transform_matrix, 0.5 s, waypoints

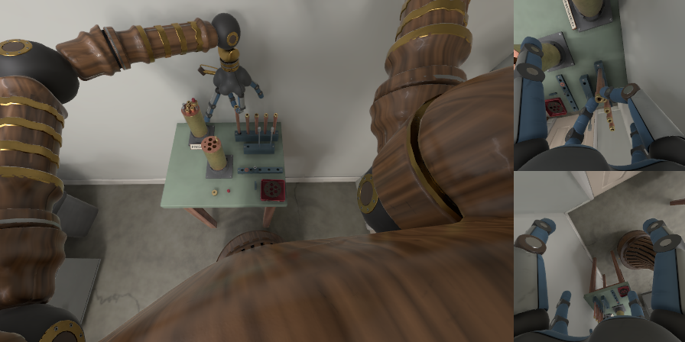R 108 -751 427, 0 0 -100, 0 100 0, 195, tips 0 -110 179, 109 0 179, 0 109 179, -109 0 179. L 655 -161 231, 0 0 -100, 99 16 0, 11, tips 0 15 178, 128 0 171, 0 -15 178, -119 0 176. Base. Camera 94 -27 829, 39 -16 -91, -37 -93 0
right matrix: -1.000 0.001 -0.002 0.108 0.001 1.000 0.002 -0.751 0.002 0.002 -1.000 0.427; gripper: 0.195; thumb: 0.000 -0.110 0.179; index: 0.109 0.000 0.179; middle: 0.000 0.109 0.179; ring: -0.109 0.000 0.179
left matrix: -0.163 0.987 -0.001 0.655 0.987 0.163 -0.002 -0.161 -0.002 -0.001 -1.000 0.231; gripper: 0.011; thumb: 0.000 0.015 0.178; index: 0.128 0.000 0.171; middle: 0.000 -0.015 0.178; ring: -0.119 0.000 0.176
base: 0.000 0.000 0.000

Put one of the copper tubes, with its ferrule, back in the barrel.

right matrix: -1.000 0.000 -0.001 0.108 0.000 1.000 0.002 -0.751 0.001 0.002 -1.000 0.427
left matrix: -0.135 0.991 -0.006 0.650 0.991 0.135 -0.001 -0.156 0.000 -0.006 -1.000 0.333; gripper: 0.000; thumb: 0.000 -0.001 0.168; index: 0.120 0.000 0.175; middle: 0.000 0.010 0.162; ring: -0.116 0.000 0.177
